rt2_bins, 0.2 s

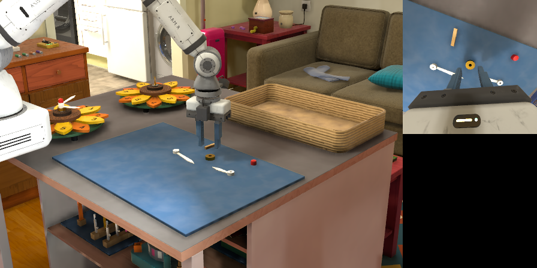R 446 -420 57, 0 0 -100, 32 -95 0, 38. Base. Camera -577 -1378 625, 67 65 -36, 69 -73 -2

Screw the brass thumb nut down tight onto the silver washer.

0 128 127 125 128 128 128 166 128 128 128
